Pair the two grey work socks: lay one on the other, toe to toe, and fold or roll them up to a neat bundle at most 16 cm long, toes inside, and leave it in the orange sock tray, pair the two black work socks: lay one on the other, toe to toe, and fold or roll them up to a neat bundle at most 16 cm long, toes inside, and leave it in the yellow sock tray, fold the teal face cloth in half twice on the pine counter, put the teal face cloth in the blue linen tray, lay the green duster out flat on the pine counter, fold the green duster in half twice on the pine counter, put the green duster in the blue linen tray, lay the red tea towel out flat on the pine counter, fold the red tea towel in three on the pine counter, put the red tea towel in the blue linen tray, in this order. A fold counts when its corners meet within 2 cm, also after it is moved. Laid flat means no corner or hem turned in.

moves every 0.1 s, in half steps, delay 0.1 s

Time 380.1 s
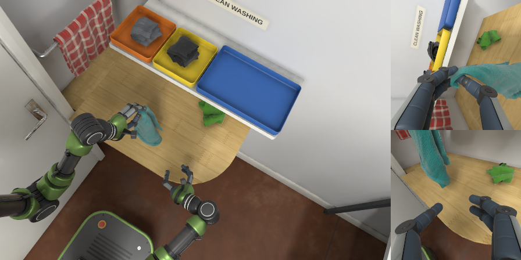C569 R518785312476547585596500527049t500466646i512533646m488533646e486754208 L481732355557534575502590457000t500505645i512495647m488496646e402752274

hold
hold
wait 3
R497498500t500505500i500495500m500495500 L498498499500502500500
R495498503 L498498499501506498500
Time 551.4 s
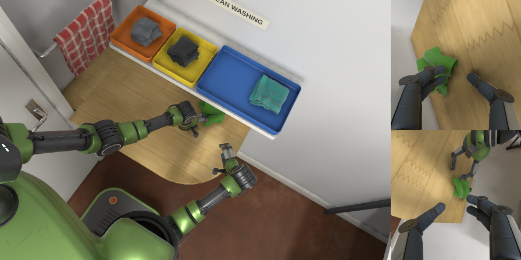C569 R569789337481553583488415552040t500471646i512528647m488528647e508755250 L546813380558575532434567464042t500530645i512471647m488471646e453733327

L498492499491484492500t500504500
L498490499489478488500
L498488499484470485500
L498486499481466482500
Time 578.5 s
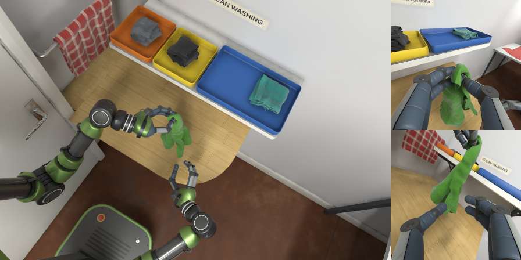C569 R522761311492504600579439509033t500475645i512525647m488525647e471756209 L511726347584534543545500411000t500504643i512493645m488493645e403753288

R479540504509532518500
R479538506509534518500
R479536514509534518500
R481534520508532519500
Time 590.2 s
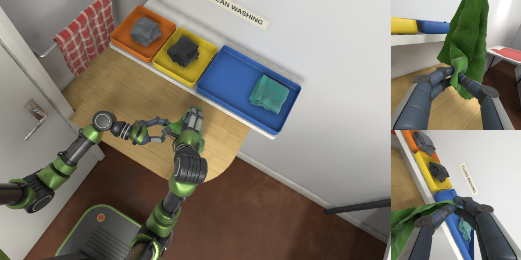C569 R527704344520514597543410504000t500494646i512504647m488502646e498750246 L508748345593521531532500405000t500504643i512493645m488493645e395755281

hold
R497500497
hold
hold
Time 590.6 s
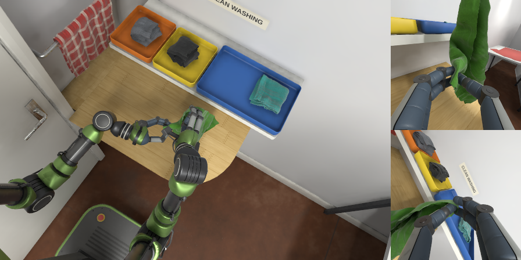C569 R527704344520514597543410504000t500494646i512504647m488502646e498750246 L508748345593521531532500405000t500504643i512493645m488493645e395755281

hold
hold
hold
hold
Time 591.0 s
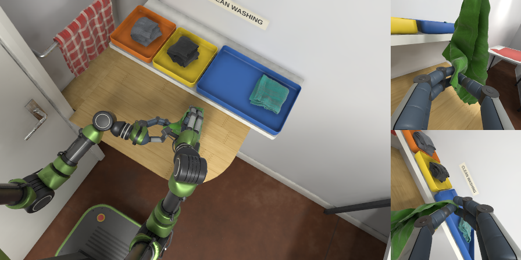C569 R527704344520514597543410504000t500494646i512504647m488502646e498750246 L508748345593521531532500405000t500504643i512493645m488493645e395755281

hold
hold
hold
hold
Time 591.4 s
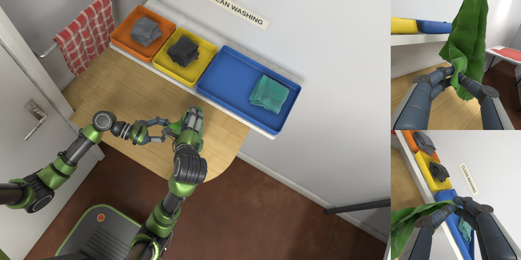C569 R527704344520514597543410504000t500494646i512504647m488502646e498750246 L508748345593521531532500405000t500504643i512493645m488493645e395755281

hold
hold
hold
hold
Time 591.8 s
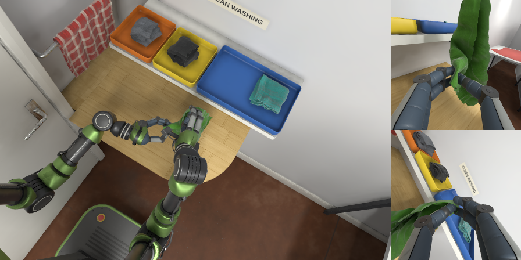C569 R527704344520514597543410504000t500494646i512504647m488502646e498750246 L508748345593521531532500405000t500504643i512493645m488493645e395755281

hold
hold
hold
hold
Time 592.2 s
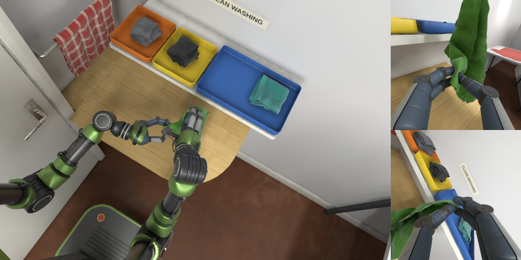C569 R527704344520514597543410504000t500494646i512504647m488502646e498750246 L508748345593521531532500405000t500504643i512493645m488493645e395755281

hold
hold
hold
hold
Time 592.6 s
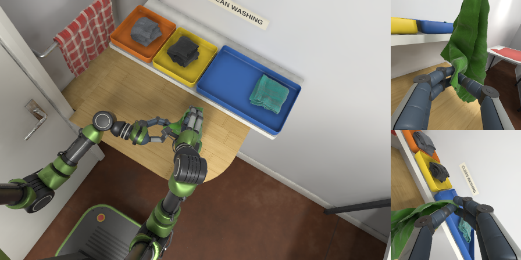C569 R527704344520514597543410504000t500494646i512504647m488502646e498750246 L508748345593521531532500405000t500504643i512493645m488493645e395755281

hold
hold
hold
hold
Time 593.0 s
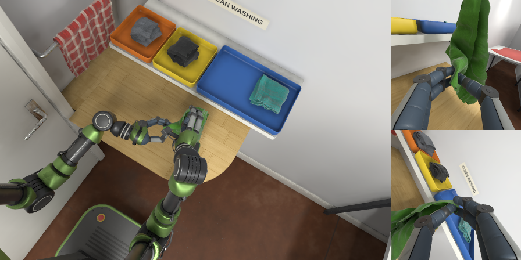C569 R527704344520514597543410504000t500494646i512504647m488502646e498750246 L508748345593521531532500405000t500504643i512493645m488493645e395755281

hold
hold
hold
hold
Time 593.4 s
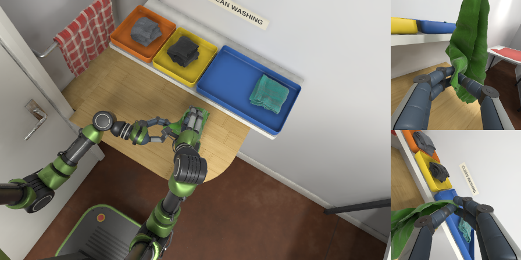C569 R527704344520514597543410504000t500494646i512504647m488502646e498750246 L508748345593521531532500405000t500504643i512493645m488493645e395755281

hold
hold
hold
hold
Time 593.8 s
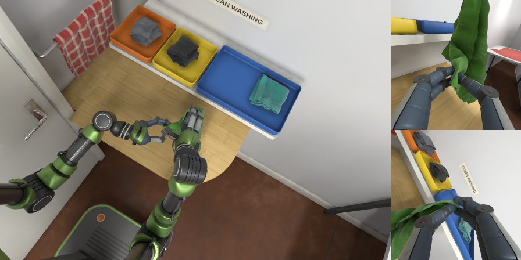C569 R527704344520514597543410504000t500494646i512504647m488502646e498750246 L508748345593521531532500405000t500504643i512493645m488493645e395755281

hold
hold
hold
hold
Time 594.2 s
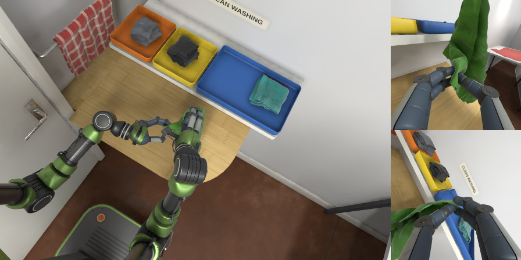C569 R527704344520514597543410504000t500494646i512504647m488502646e498750246 L508748345593521531532500405000t500504643i512493645m488493645e395755281

hold
hold
hold
hold
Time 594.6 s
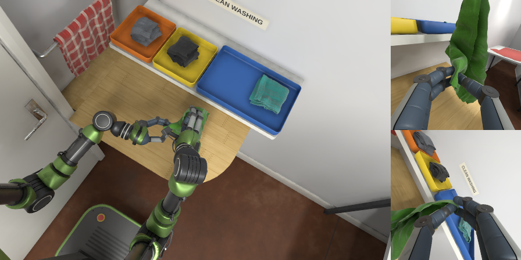C569 R527704344520514597543410504000t500494646i512504647m488502646e498750246 L508748345593521531532500405000t500504643i512493645m488493645e395755281

hold
hold
hold
hold
hold
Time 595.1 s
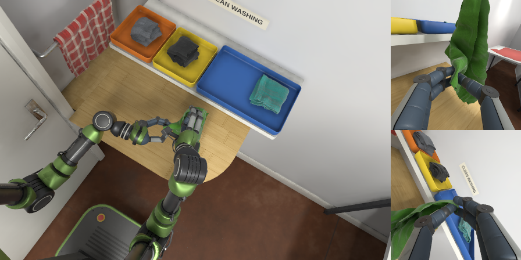C569 R527704344520514597543410504000t500494646i512504647m488502646e498750246 L508748345593521531532500405000t500504643i512493645m488493645e395755281

hold
hold
hold
hold
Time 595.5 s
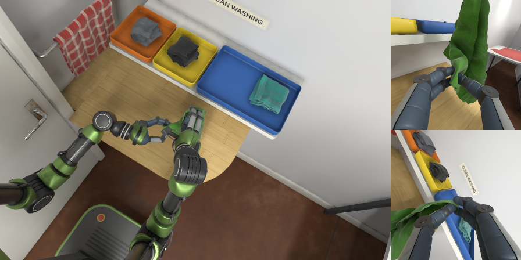C569 R527704344520514597543410504000t500494646i512504647m488502646e498750246 L508748345593521531532500405000t500504643i512493645m488493645e395755281

hold
hold
L494492501
L489484504501500498500
L481474510
